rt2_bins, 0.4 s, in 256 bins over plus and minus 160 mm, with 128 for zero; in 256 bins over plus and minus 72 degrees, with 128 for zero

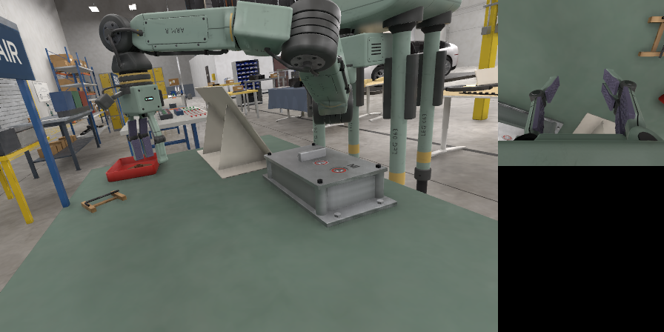R 726 -141 1002, 1 0 -100, 10 -100 0, 74. Base. Camera 944 467 1139, -60 -74 -30, -75 65 -12

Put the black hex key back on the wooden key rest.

0 102 190 156 128 128 129 0 128 128 128
